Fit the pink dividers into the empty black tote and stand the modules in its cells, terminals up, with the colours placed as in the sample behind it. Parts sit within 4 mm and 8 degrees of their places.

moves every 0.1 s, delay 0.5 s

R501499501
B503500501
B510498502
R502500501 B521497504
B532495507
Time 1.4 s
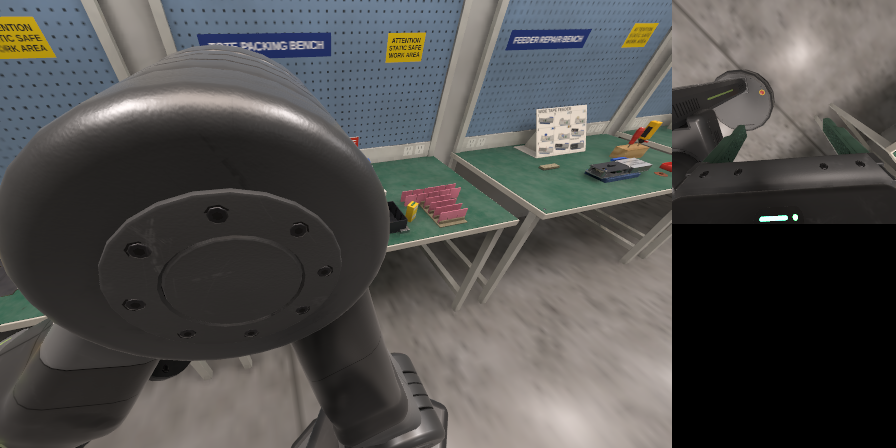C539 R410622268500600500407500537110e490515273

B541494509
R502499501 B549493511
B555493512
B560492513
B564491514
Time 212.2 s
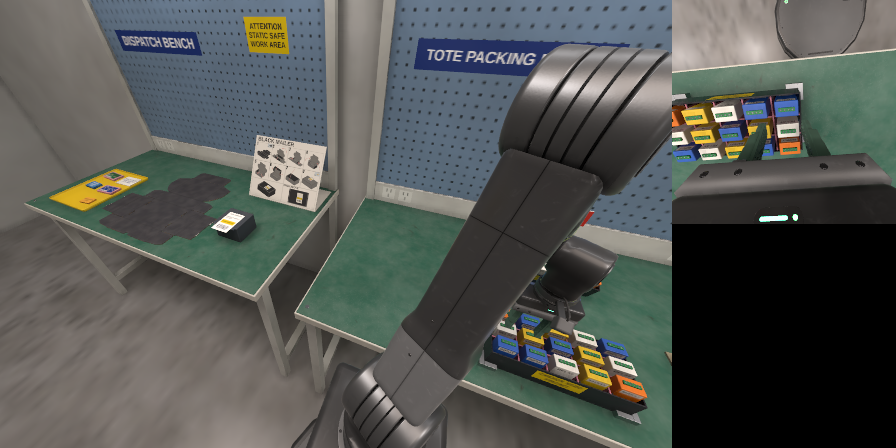C539 R611643329501600501408500539053e552517305

hold
hold
R499500499
hold
hold
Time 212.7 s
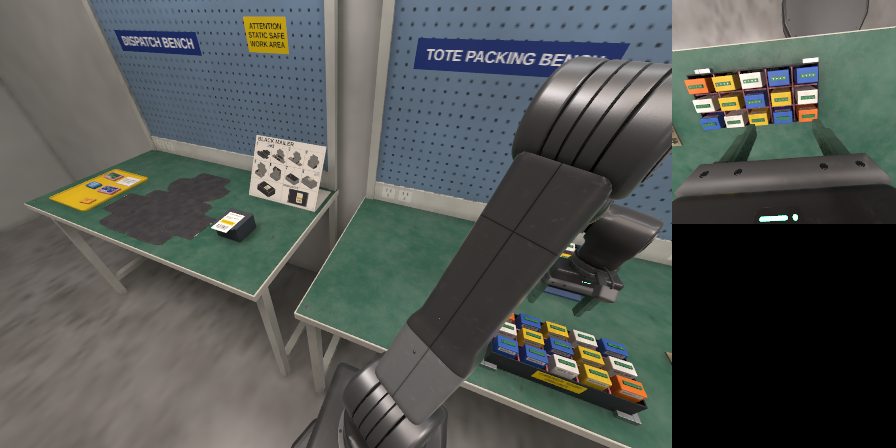C539 R627634336500600500408500539080e558520308

hold
hold
hold
hold
hold
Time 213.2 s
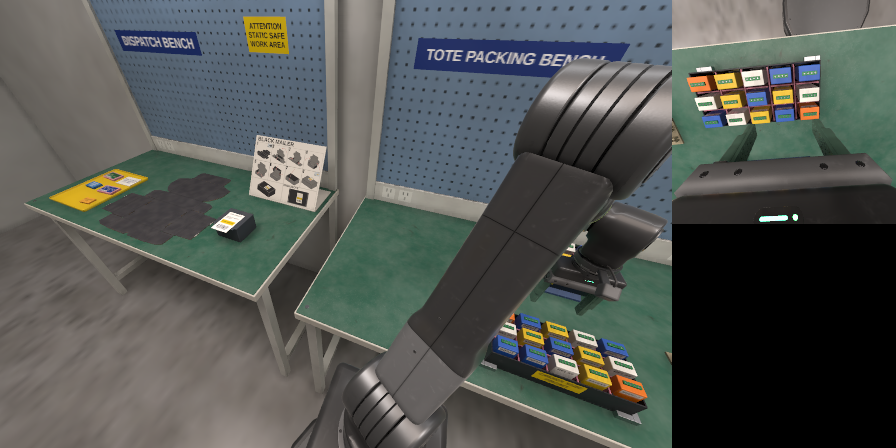C539 R628633337500600500408500539080e558520308

hold
hold
hold
hold
hold
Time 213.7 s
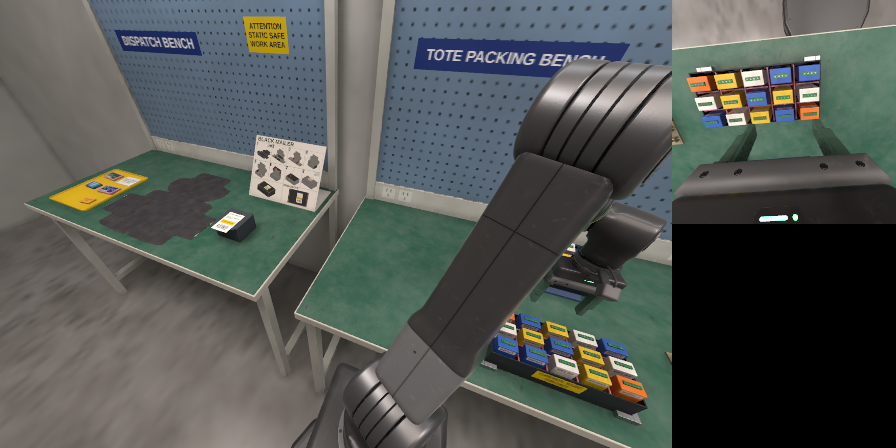C539 R628633336500600500408500539080e558520308

done
